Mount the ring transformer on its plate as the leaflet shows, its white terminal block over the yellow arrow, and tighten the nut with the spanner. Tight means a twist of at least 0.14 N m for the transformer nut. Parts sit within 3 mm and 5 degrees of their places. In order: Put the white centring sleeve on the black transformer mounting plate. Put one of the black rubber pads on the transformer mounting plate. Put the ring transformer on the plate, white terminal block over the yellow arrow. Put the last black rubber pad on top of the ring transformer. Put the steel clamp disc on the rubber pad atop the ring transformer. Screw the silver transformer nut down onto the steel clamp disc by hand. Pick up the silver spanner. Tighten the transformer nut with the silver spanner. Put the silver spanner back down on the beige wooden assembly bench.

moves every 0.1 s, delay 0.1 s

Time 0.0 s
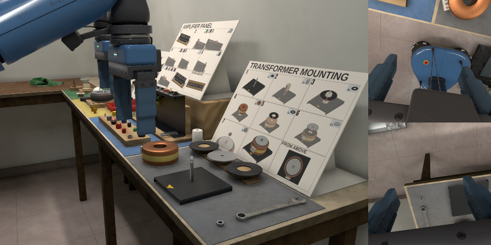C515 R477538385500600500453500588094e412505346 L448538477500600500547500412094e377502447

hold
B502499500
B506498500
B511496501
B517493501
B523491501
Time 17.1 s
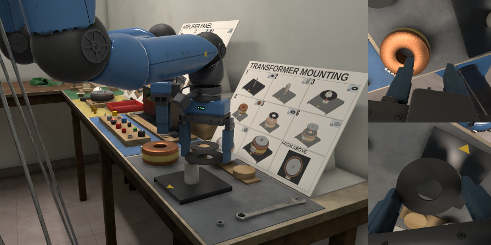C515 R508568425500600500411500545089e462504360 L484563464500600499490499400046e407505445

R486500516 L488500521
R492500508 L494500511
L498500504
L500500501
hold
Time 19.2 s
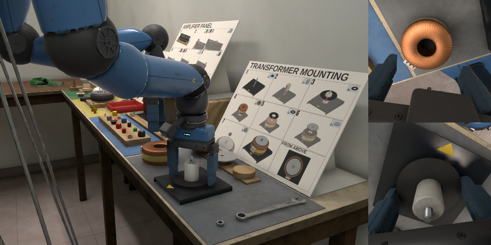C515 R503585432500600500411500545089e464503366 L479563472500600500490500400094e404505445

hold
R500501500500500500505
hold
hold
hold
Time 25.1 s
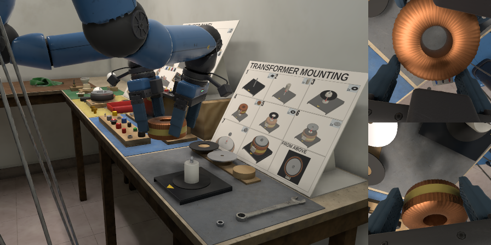C515 R498562456475596510461500408083e472498381 L478562464516598491462498408084e394505440

R513498474501483505500 L523493460500483498500
R513499474500483505500 L523493460500483498500
R511499473500483505500 L523493460500484499500
R511499473500483505500 L524492461501484499500
R509499476500485505500 L522492466501485498500
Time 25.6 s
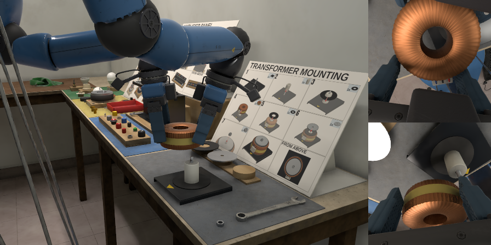C515 R508562442467594501494499400082e477497379 L486562443513599498494499400084e399505444

R505499480500488504500 L519493472500488497500
R501499486499491503500 L515493481500492497500
R498498491499494503500 L512493489500495497500
R496498495 L510493495
hold
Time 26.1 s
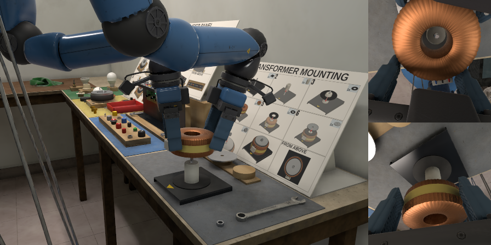C515 R514562433465594495514500401082e480497377 L492561430510600501514500401083e407505443

hold
R493501497499499502500 L506497498500499495500
R492505496499498500500 L506501497500499494500
R492510496 L505506498
R493513497 L506508499501500495500
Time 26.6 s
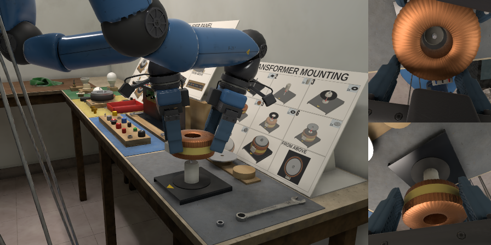C515 R513564432467594495515499401082e479497377 L492563429511599501515499401083e406505443

R494512498 L507507500
R494509498 L508504500
R494508498 L507503500
R494509498 L507504500
R494514498 L507509500
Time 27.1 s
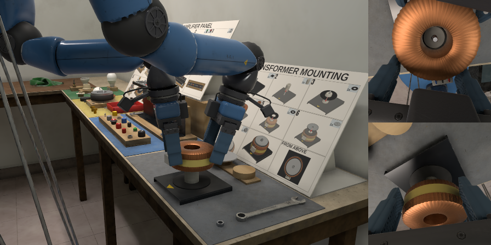C515 R513571432467594495515500401082e480497378 L492570429512599501516499401083e406505443

R494518498 L507513500
R494516498 L507511500
R494512498 L508507500
R494508498 L508504500
R494505498 L508501500
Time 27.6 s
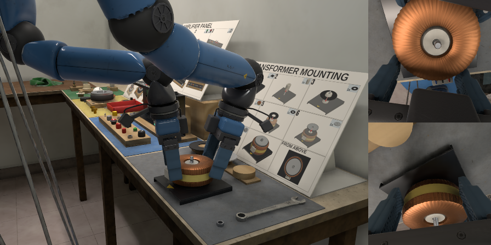C515 R513580432467594495515500401082e482495380 L492579429512599501516499401083e407505443

hold
R494503497
hold
hold
R497503498499500502514 L505497499500500497514
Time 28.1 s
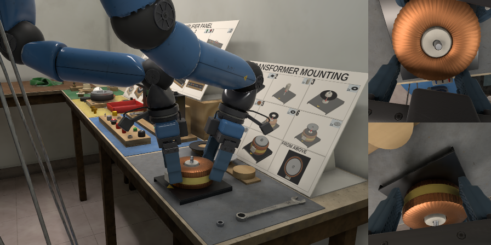C515 R513580432466594495515500401082e483495381 L492580429513599502516500401083e407505442

R500503498 L503497499
R502501499 L500496498
R505497500 L495495499
R506486500 L494488499
R505476498500500499500 L494479500500501500500
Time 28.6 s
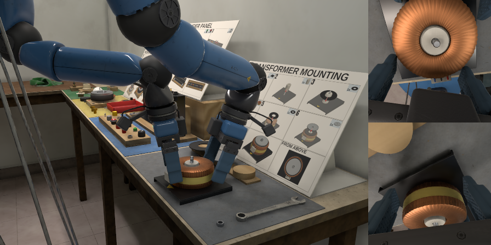C515 R514580432465593494515499401094e485493382 L491579429515599502516499401094e405505443

R505473487500501497500 L497472509500502501500
R505476473501502494500 L502470520500502502500
R503488459501503491500 L509481533500504503500
R501501450501503489500 L516494542500505503500
R500507446501503487500 L519499547500505504500
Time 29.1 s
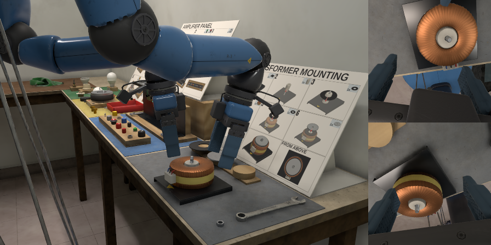C515 R517569421473596496512500401094e475501369 L492566437513599501511499401094e404505443

R500508446501503487500 L519500549501506504500
R500507450501503488500 L519500549501506504500
R500506456501503490500 L518500548501505503500
R500504468500502492500 L519500548501505503500
R500502481500501495500 L519500548501506504500
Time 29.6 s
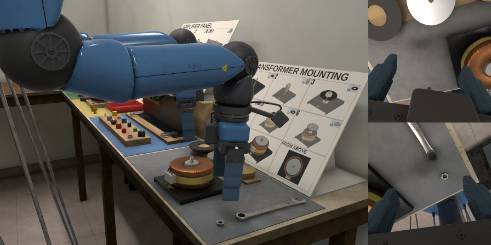C515 R517573392497600500506500400094e451505348 L503566466506600500500500400094e424502449

R500501491 L517499545500505504500
L515500539500504503500
L511500528501503502500
R500500500 L506499516501502501500
L502499507
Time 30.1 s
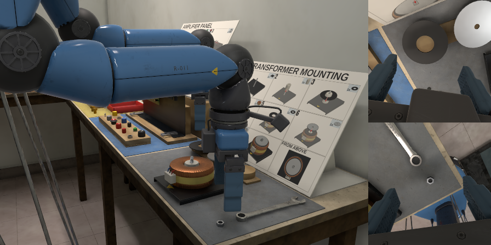C515 R517573389500600500506500400094e450505347 L511566486500600499492499400094e437497457

hold
hold
hold
R500500500
hold
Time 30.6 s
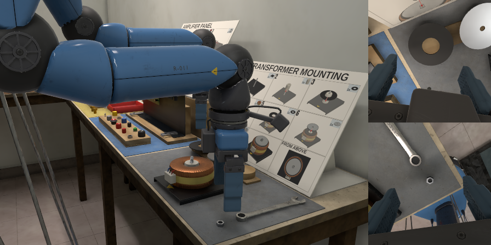C515 R517573388500600500506500400094e450505347 L511566488500600500491500400094e438496458

L500500500
L501505499
L502513499
L503523499
L504529500
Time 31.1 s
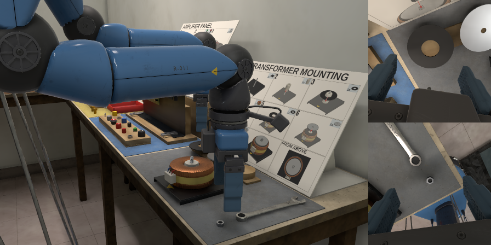C515 R517573388500600500506500400094e450505347 L512569487500600500491500400094e439496458

L504526500
L503520499
L501514500
L499510500
L500505500
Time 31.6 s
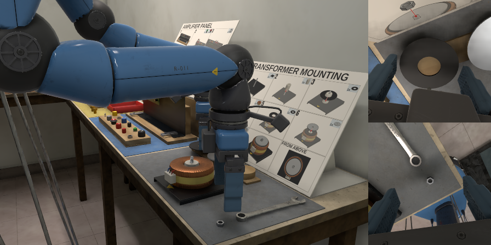C515 R517573388500600500506500400094e450505347 L513582487499600500491500400094e445493460

hold
hold
L499500500500500500493
hold
hold
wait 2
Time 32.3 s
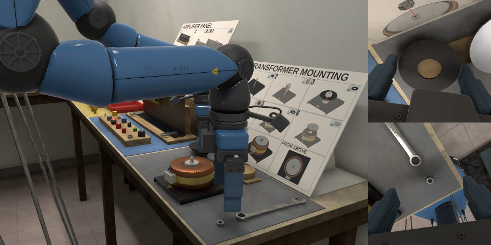C515 R517573388500600500506500400094e450505347 L513583487500600500491500400089e445492461

hold
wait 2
R500500500500500500460 L500494500
R500500500500500500460 L500486500
R500499500500500500460 L500474498
R499499500500500500460 L499467493
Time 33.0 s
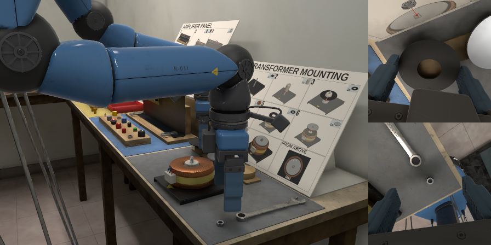C515 R517573388499600500506500400077e450505347 L513577487500600500491500400089e442494459

R499500500500500499473 L496472478
L492483461
L490492452
R500499499 L490498450
L491500450
